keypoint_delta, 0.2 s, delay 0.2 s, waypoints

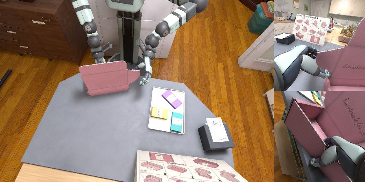R -156 752 515, 0 100 -1, 32 -1 -95, 42, tips 12 11 104, 17 65 104, 3 66 104, -11 68 102. L 28 620 406, -70 56 -44, -55 -1 84, 66, tips 12 0 105, 18 -79 105, 3 -79 106, -11 -79 102. Base. Camera 765, 4 88 47, 100 -5 0

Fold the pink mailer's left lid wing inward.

R498469502495497515501501498t499499500i501510501m500506501r500501500 L499502496503500497498500504t500499500i500500500m500500500r500500500 B500500500
